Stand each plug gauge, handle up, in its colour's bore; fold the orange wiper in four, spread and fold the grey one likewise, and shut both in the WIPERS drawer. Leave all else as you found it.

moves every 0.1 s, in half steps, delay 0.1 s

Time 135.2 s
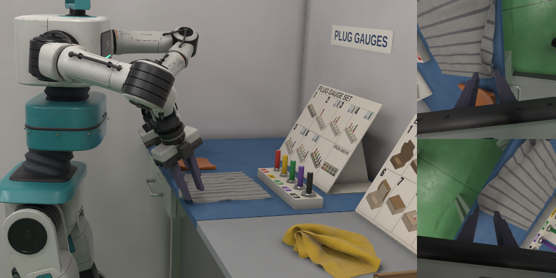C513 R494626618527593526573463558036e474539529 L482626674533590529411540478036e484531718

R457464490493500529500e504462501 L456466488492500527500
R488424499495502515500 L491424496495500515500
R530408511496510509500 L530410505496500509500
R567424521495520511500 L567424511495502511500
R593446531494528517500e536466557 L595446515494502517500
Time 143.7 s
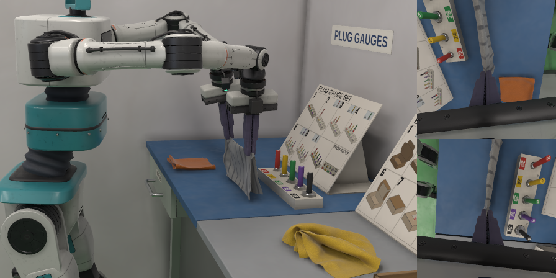C513 R532601631503599516597493524002e488527557 L520601680520596520406524476002e477519733

R446552486502500498500 L445552488505500487500
R444552485502500498500 L444554485502500490500
R442556485500500498500 L442556485e510522482
R441556487 L442556485e511526478
R447550488 L447550488
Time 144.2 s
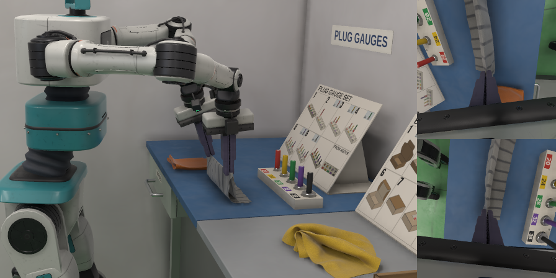C513 R516616628506598517596490524002e485532548 L504616676529593523409534477002e479525730

R454544488 L451544489
R459536489 L459536489500500500500
R469528493e496504491 L469528491
R482516496 L482516496
hold
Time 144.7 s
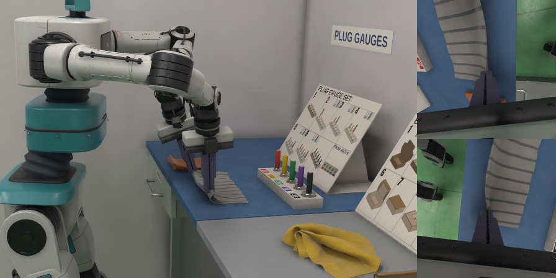C513 R506626625506598517597490524002e483535545 L493626673529593523409534477002e481532726

hold
hold
R500500500500500500528 L502498500500500500528
hold
hold
hold
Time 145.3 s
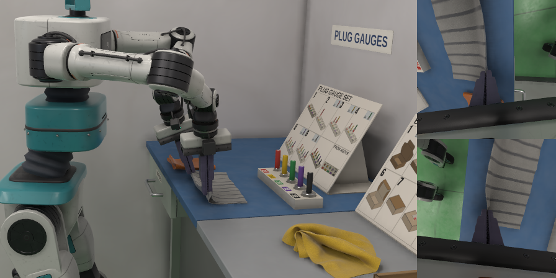C513 R505626625506598517597490524015e483535545 L493626673529593522409534477012e481532726

hold
hold
hold
R486500497 L486500497
R467500491 L467500491
R456486486 L454486488
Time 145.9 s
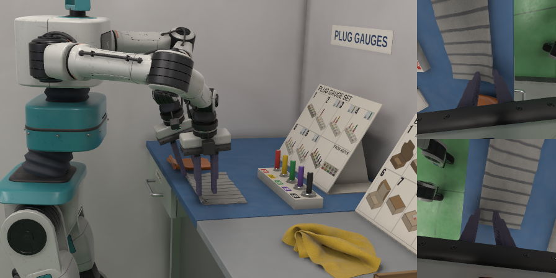C513 R503626624506598517597490524030e483535543 L491626673529593522409534477030e481532725

R452464487 L450466487
R467442509 L471444502498506502500
R491428541503500503500 L507426526491518504500
R516440575507500508500 L539440554485530511500
R533470600506500510500e534496577 L560470571480538516500
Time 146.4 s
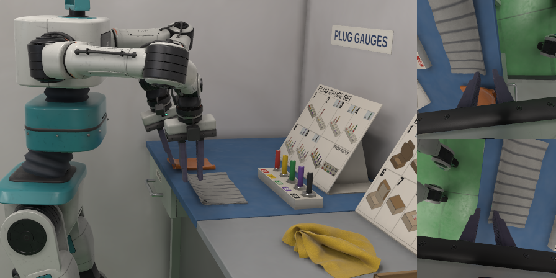C513 R496613628505598519597490524030e484529545 L486613675529595515406531484030e474523739

R541492612508498508500e534506594 L571488577478542518500
R543498612509498506500 L570492579480544518500
R544498608511500507500 L569492577482544516500
R544498608511500507500 L567492576484544519500
R544498608509500506500 L564492580487544522500
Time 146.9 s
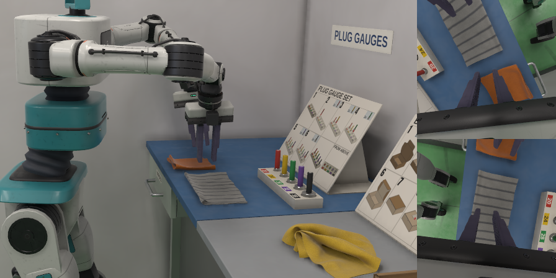C513 R507610658497596526597497524030e491533571 L504609696512599488403514518030e452524762

R542498606509500506500 L562492579489542520500
R538498595509500504500 L558492572492538519500
R529500572508500502500 L543494555495530515500
R520500548506500501500 L527496535496520509500
R512500521 L515498518499510504500
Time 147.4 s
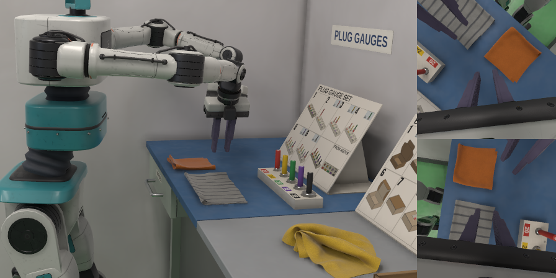C513 R516610682491594532597501525030e489538594 L519607714489597478412500548030e459527757

R505500507
R502500500
hold
hold
hold
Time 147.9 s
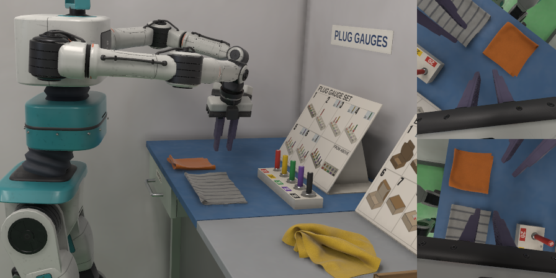C513 R517610684491594533597500525030e489539595 L520607715487597479414500551030e460528756

hold
R502500498
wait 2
R500502502500500500490
R500518502
R497538503
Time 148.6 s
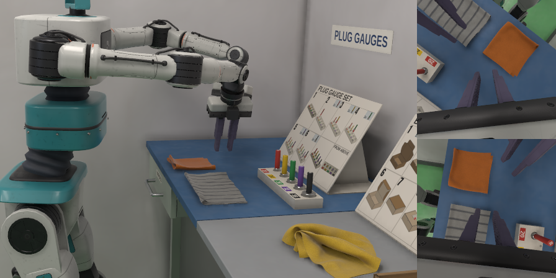C513 R517611684491594533597500524030e489539595 L520607715487597479414500551030e460528756

R496558507
R494568509
R497562505
R500550502
R500538500
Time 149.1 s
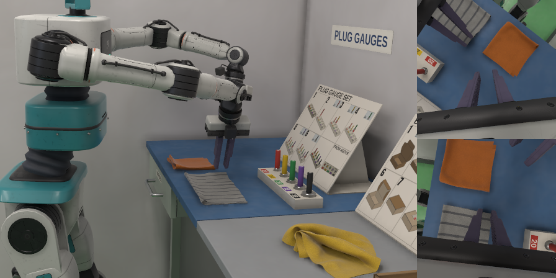C513 R516627685491594533597501525020e486548599 L520607715487597479414500551030e460528756

R500528500
R500516500
hold
L500500500
hold
R500504500500500500490 L500500500500500500470
R500504500500500500490
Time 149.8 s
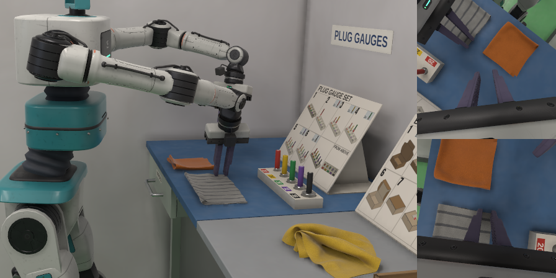C513 R516630685491594534597500525020e486550599 L520607715487597479414500551030e460528756

R500504500500500500490
R500504500500500500495
R500504500500502500495
R500504500500502500495
hold
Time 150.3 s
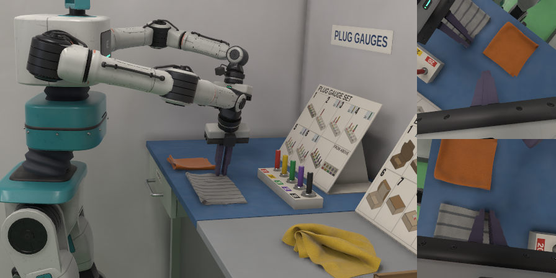C513 R516630685491594534597500524010e486550599 L520607715487597479414500551000e460527756

hold
hold
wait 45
R498500498
R494486490
R487468483 L498500500
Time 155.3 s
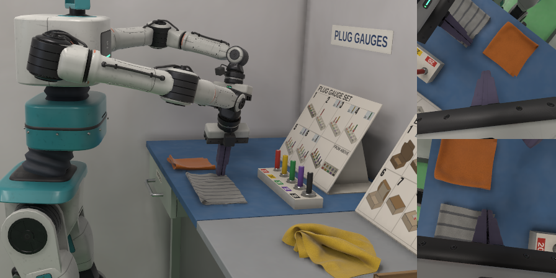C513 R515629685491594534597500524001e486549597 L520607715487597479414500551000e459528756

R481454475501496496495 L495500493
R476450470500492492500 L497500487e503492497
R470456461501486488500 L497500475
R463462453502482484500 L497500460
R461472452503484486500 L498504444
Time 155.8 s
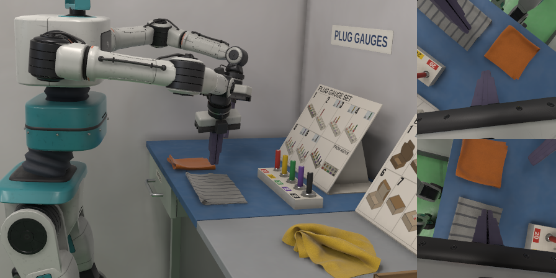C513 R508617675498594534594490533000e490539581 L519607710487597479414500551000e461526755

R462482457502488490500 L496508434
R469496464501492496500 L497512432
R475504472 L499514432e527498471
R479508473 L499514432e527496469
R479506475 L498512434
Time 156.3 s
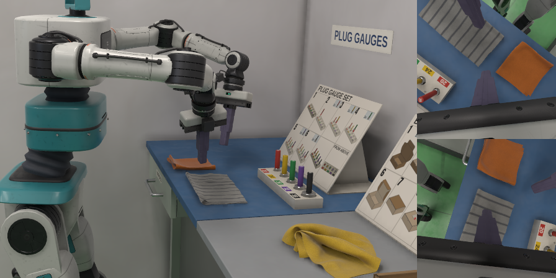C513 R500616666500594535591485538000e490537569 L518610691487597479414499551000e468527748

R482506480 L496512444
R485506484 L499510457
R492502490 L501504476
hold
hold
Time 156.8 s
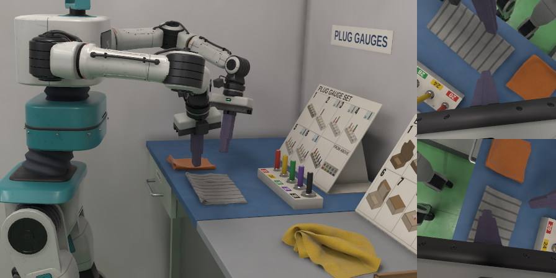C513 R497617662500594535591485538000e490536565 L518612682487597479414499551000e471528743

hold
R505500505496486499524 L500500508
R508500508491470496500 L501498515498500500500
R513500513487454495500 L505496526498500502500
R519498516483440492500 L505496532498500502500
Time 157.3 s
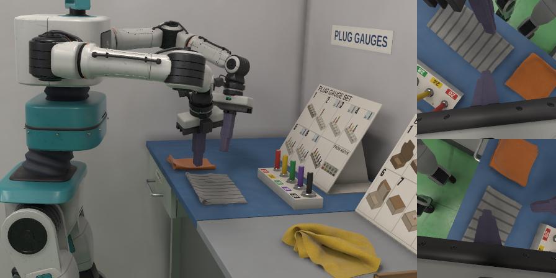C513 R499617664495596529581486557000e490536571 L518611685487597478414500551000e470528745

R520496519482430488500 L506496536498500502500
R524496522483426484500 L506494538498500502500e486496515
R526496522485424482500 L506494538497500503500e489498512
R528496521488424481500 L506494538497500503500e489500512
R530496521490424479500 L506494536498500502500e489500512
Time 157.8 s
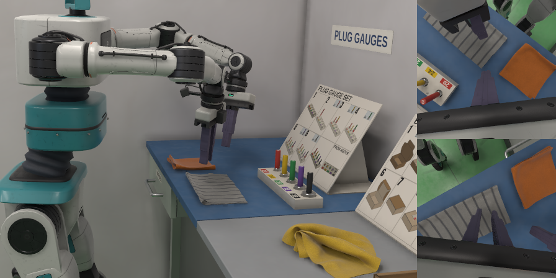C513 R505616669495599511524491597024e490535591 L520610695485596475414499550000e467528749

R532496523493426476500 L506494538498500502500e489502512
R531496527497426475500 L506494538498500502500e492504510
R530494529501424478500 L506494536498500502500e492502508
R530496529503424478500 L506494538498500502500e494502507
R530496531507426477500 L506494538498500502500e494504507
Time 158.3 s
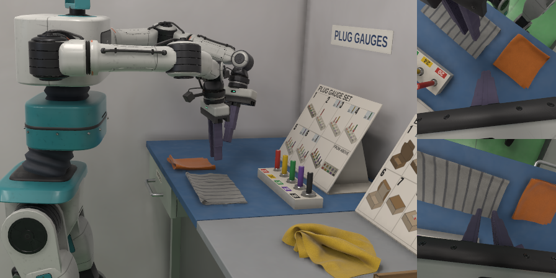C513 R514615677510599510453496588024e488533599 L521608705484595473414500550000e464529752

R526494530511430480500 L507494534498500502500e497500503
R523494526510438484500 L506496530498500502500
R518496520509452488500 L505496524498500502500
R511498515506468491500 L502498517
R505498507503484497500
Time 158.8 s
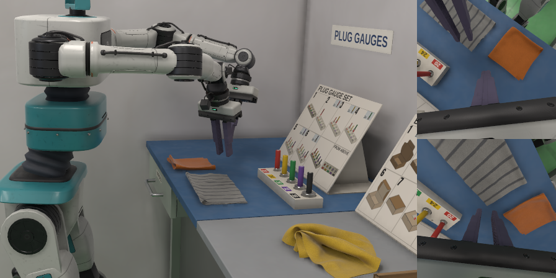C513 R519613683515596524415500553024e489535595 L523607713482594471414500550000e464529753

L500500502
hold
hold
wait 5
R500516502
R499534504
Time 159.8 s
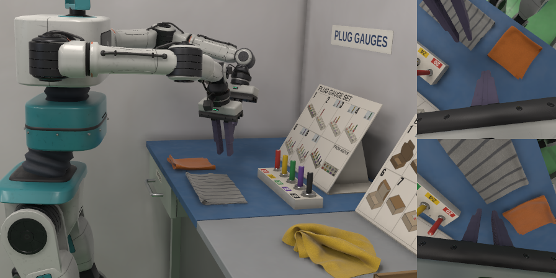C513 R519613683515596525414500552024e489536596 L523607713482594471414500550000e464529753

R501550504
R503556503
R502554502
R500544502
R500534502
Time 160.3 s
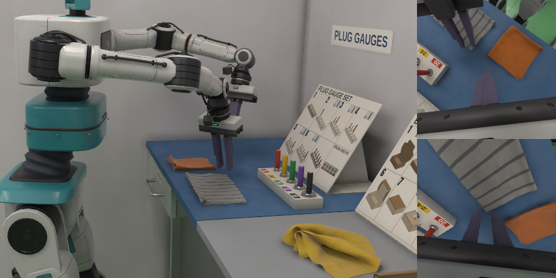C513 R520627684515596525414500552024e487544598 L523607713482594471414499551000e464529753

R500526500
hold
R500506498
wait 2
R500506498500500500490
R500506498500500500490
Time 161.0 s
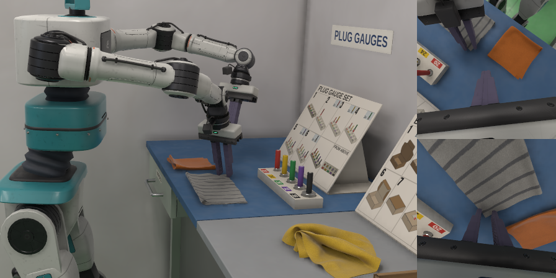C513 R520630685515596525414499552024e487545599 L523607713482594471414500550000e464529753

R500506498500500500490
R500506498498500500492
R500506498498500500493
R500506498498500500493
R500506498500500500493
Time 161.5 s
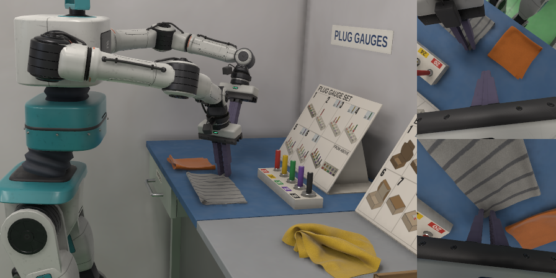C513 R520630685515596526414499552006e487545599 L523607713482594471414500551000e464529753

R501506496500500500495
hold
hold
R500508498498500500500
hold
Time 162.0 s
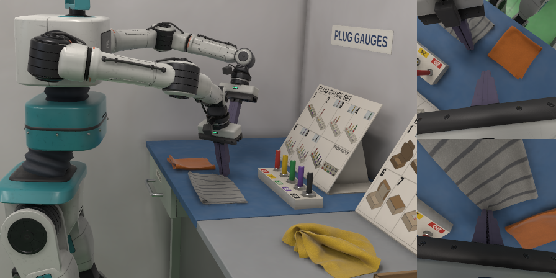C513 R520630685515595526414499551002e487545599 L523607713482594471414500550000e464529753

hold
R500506498
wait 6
R496488491
R490470481
R483454476502502498500 L501500496
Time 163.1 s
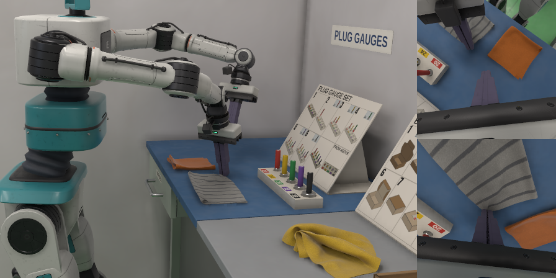C513 R519629683515596525414500551002e488543596 L523607713482594471414500550000e464530753

R476452470505504497500 L498498489
R472454461507508495500 L497500477
R467460454510514494500 L498500465
R463470453512514492500e505468431 L495504450
R465482455510512492500e501474441 L493508439
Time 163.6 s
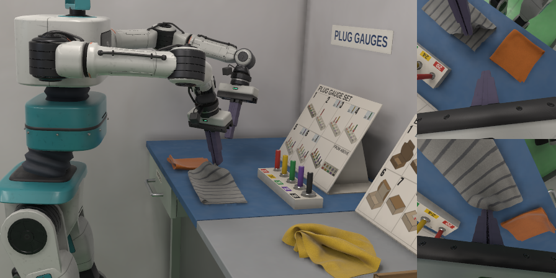C513 R511617673522592531419500558002e491533578 L522607707482594471414500550000e465529751

R471494463507510495500 L490512434
R478504470507508497500 L490514434e514496483
R481506475505508497500 L490514434
R483508476505506497500 L490514436
R484508478503504497500 L490512444
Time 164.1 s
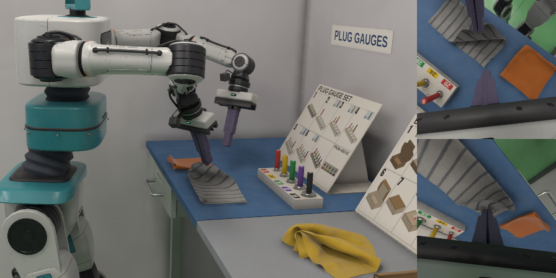C513 R504616664530589535424500565002e490533569 L520610689482594471414499551000e470530746

R489506483502504498500 L493508457
R493502492 L497504479
L499502494
hold
hold
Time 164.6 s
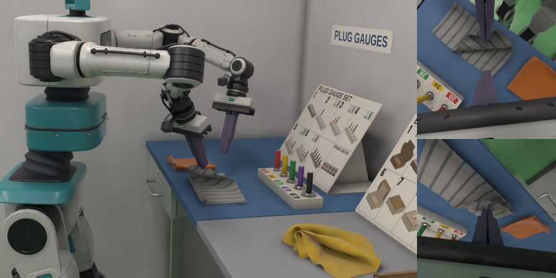C513 R502617661531588536425499566002e490534566 L518612682482594471414499550000e471530744

hold
hold
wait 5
R507500508498498500500 L499496522502492500540
R515498518496496501500 L498490547505484503540
R521496527495496503500 L498484565507476504540e477482528
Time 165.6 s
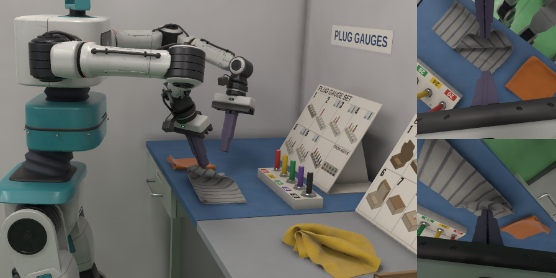C513 R504617663530589535424500565002e490533569 L518611687483594472411498545000e469530747

R524496532495494505500 L496484573509472506540e468480534
R526500532492492507500 L490482574509466504540e460482540
R527506535492490507500 L484484570510460502533e453486545
R527514537490490506500 L477488556509454498500e444484547
R529520537490490506500 L472488543510452494500
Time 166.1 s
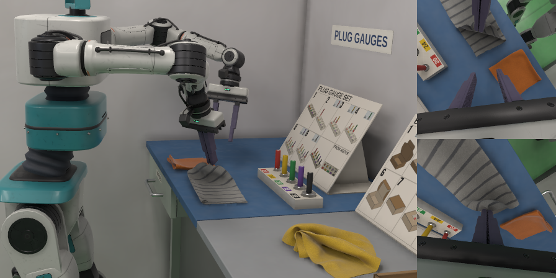C513 R511618673522593530419500559002e491533580 L515607705491596474401494511050e457525758

R527524535492490507500 L468490532510450494500
R524526532493490505500 L466490525510450494500
R520528529493492503500 L465490519509448496500
R517528524496494501500 L466490515506448499500
R516528520 L465490509506450501500
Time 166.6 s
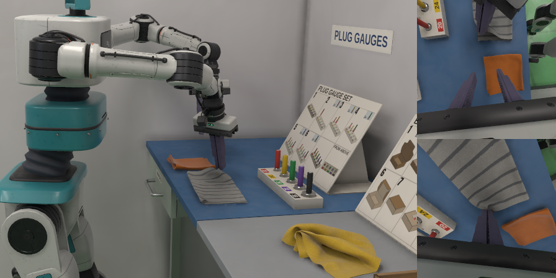C513 R517625681515596525414500552002e489540594 L506604712507598482407500463050e442524768

R513526515 L468490505505454503500
R510520510500500500500 L475494503505464505500e489490504
R507514508 L484496500503476505500
L492498500502488502500
hold
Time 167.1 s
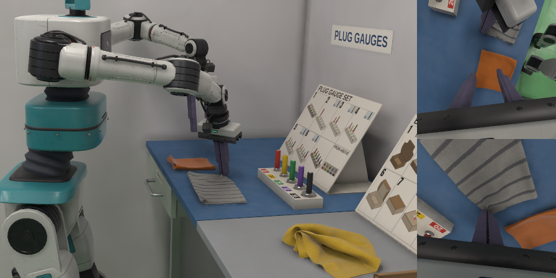C513 R519630684515596525414500552002e487544598 L500602713509599488422500438050e438522769

hold
hold
R502500500500500500534
hold
hold
hold
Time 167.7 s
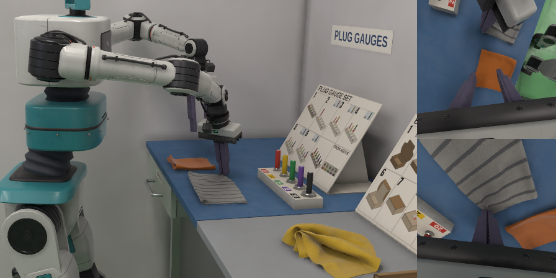C513 R519630684515596525414500552017e487544598 L500602713509599488422500438050e438522769

hold
hold
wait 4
R500488498
R498468498
R497440495500498500500
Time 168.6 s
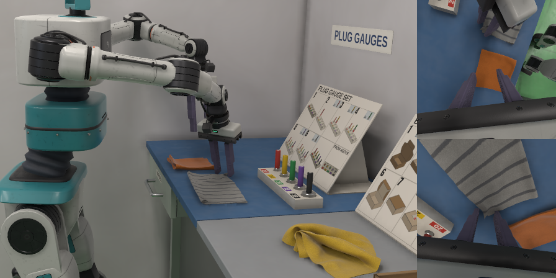C513 R519628684515596525414500552036e488542597 L500602713509599488421500438050e438522769

R496414491500496500500
R492412472496478501500
R482432443491450504500
R478458423487432505500 L503498497500506500500
R477478419485426505500 L506498493498518500500
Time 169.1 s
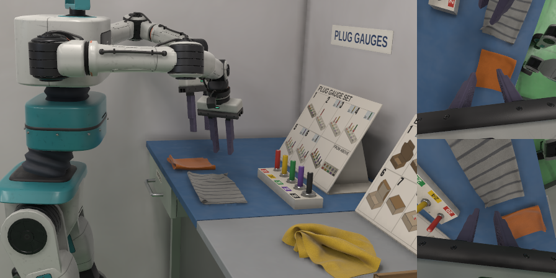C513 R516608675508597524404501528036e490531586 L500602713509599488421500439050e438522769

R475488427485424503500 L511498488498534498500
R476492433485424501500 L516498481497550497500
R479492438484424498500 L521496470496562499500
R482492445484424497500 L523496460494568499500e544494477
R481490455487424493500 L523496452494572499500e552488469
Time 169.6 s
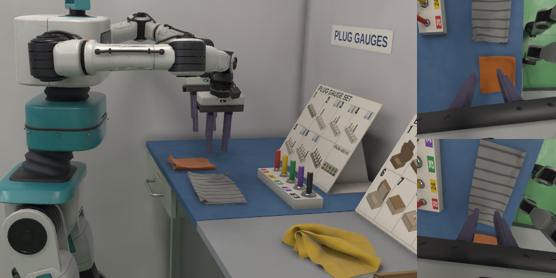C513 R510605656496599511409501459036e491529577 L504601707504598482403500477050e446522765

R484490460488424491500 L521496443494572499500
R485490468488426489500 L521496433496572499500
R485490476490426490500 L522496427494572501500
R485490482492426488500e497476493 L522496419493572503500
R486490491495426487500e497478493 L522496411495572503500
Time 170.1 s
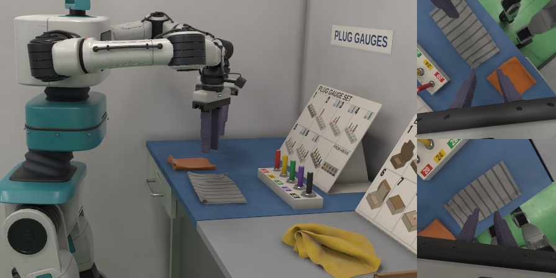C513 R506602647502600500459501409036e490524574 L510600689489597479410499544050e464522751

R488488499497428487500 L522496402496572501500
R489490506499434487500 L521496396496572501500e572506389
R490492508500446490500 L521496398497566503500e561508382
R492494507499460494500 L517496405497558503500e548510384
R495496505501476496500 L513498423498544502500
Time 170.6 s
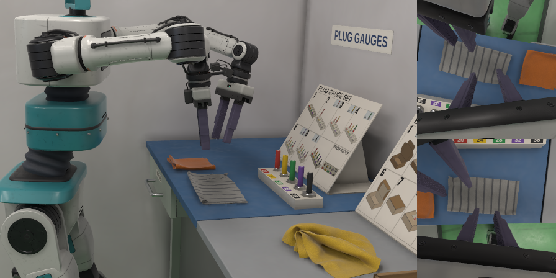C513 R503599648514599503517500402036e490521572 L516599662474596488456499590050e482524720

L510498445498530500500
L507498469498518500500
L505500489
hold
hold
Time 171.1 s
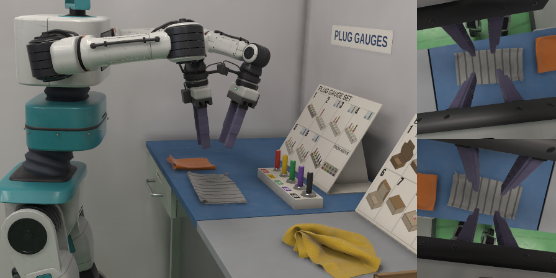C513 R502599648515599504524500403036e490521571 L518599652471595493476500597050e485526710

L500500500
R500510500500500500514 L500510500
R500528502500502500500 L500528500500502500500
R502552502500504500500 L500552500500504500500
R501572504500506500500 L498574500500506500500e502532492
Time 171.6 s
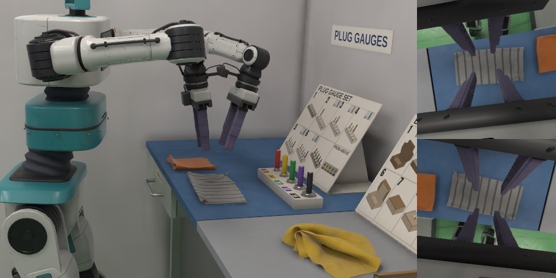C513 R502603648515599504523500403036e490524572 L518603652471595493477500597050e485529710

R501586504500506500500e503524507 L498586500500506500500e503538488
R501588504500506500500e502546517 L500588500500506498500e502542484
R500578502500506500500 L498580500500506498500
R498564502500504500500 L500564500
R500546500 L500548500
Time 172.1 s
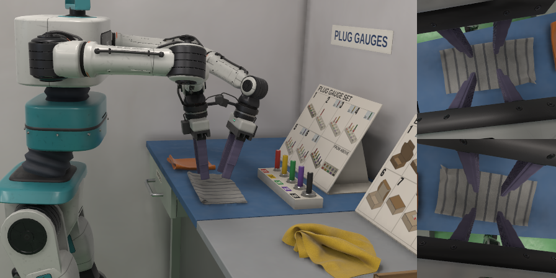C513 R502625649514599503518500402050e491536576 L517625652471595495482500598050e486540706

R502534500 L500534500
R500522500 L500522500
R500508500
hold
hold
